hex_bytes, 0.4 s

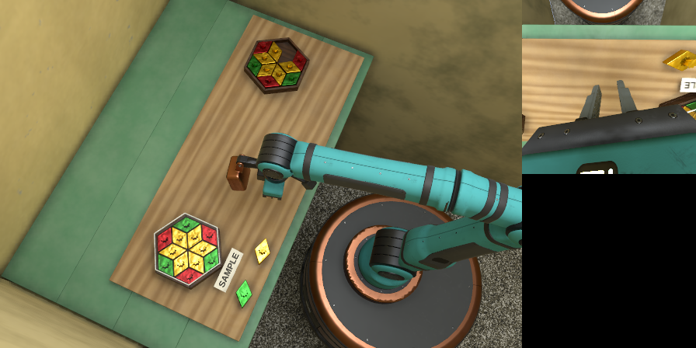R 58 1310 437, 1 100 1, -18 1 -98, 30. Camera 1403, 2 94 34, 100 -2 0

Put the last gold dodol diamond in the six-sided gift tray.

81FCA48137F88098E8BB3
